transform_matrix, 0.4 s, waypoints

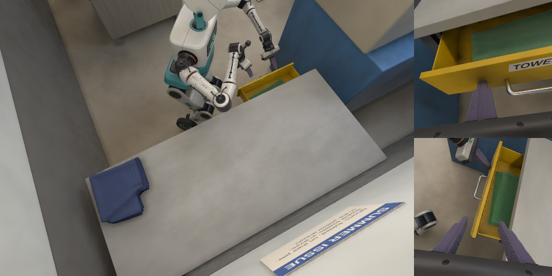R 387 -48 924, 33 22 -92, 78 -62 14, 68. L 587 164 714, 57 -44 -70, -70 -71 -12, 0. Base. Camera 420 -951 2154, -11 31 -94, 96 28 -2
right matrix: 0.536 0.776 0.333 0.387 0.757 -0.616 0.217 -0.048 0.374 0.136 -0.917 0.924; gripper: 0.068
left matrix: 0.439 -0.698 0.566 0.587 -0.558 -0.705 -0.437 0.164 0.704 -0.124 -0.699 0.714; gripper: 0.000
base: 0.000 0.000 0.000

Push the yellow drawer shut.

right matrix: 0.536 0.776 0.333 0.387 0.757 -0.616 0.218 -0.048 0.374 0.135 -0.917 0.924
left matrix: 0.436 -0.697 0.568 0.612 -0.556 -0.706 -0.439 0.137 0.707 -0.125 -0.696 0.714
